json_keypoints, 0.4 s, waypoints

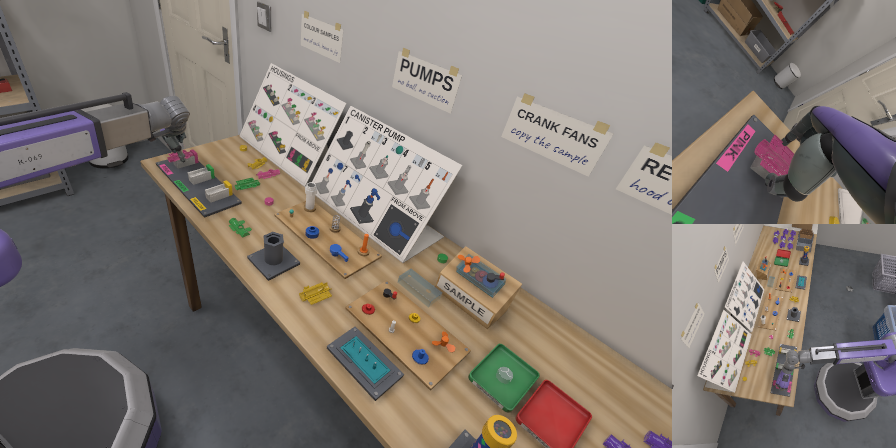R 699 67 49, 20 -6 -98, 31 95 1, 24, tips 14 14 122, 15 74 123, 7 32 73, -8 29 66, -16 31 58. Base. Camera -54 -938 745, 69 35 -63, 52 -85 10
{"arm": {"points": [674.9, 74.4, 166.7, 691.8, 46.6, 49.1, 705.4, 88.4, 49.4], "thumb": [13.9, 14.3, 122.1], "index": [15.1, 74.3, 123.3], "middle": [6.9, 32.3, 73.3], "ring": [-7.6, 29.4, 66.3], "little": [-16.5, 30.6, 58.1]}, "base": [0.0, 0.0, 0.000]}

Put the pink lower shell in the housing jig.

{"arm": {"points": [674.7, 74.2, 164.4, 693.9, 53.3, 46.8, 702.9, 81.1, 47.0], "thumb": [14.0, 15.7, 122.1], "index": [15.1, 72.8, 123.3], "middle": [6.8, 32.3, 73.9], "ring": [-7.6, 29.2, 65.7], "little": [-16.1, 30.6, 59.4]}, "base": [0.0, -0.1, 0.000]}
